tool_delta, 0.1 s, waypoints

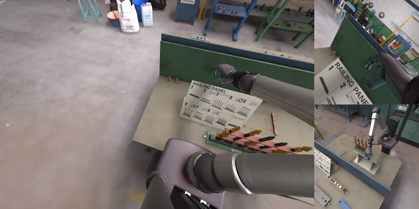R 332 511 450, -1 95 31, -10 -31 95, 34, tips 15 22 125, 24 71 125, 7 71 125, -9 40 66, -22 39 60. Base. Head 25 62. Camera 834, 0 88 47, 100 0 0

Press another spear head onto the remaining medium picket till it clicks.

R564577547505504563501t500499499i501501501m500500500r500500500l500500500 B501500500 E495499
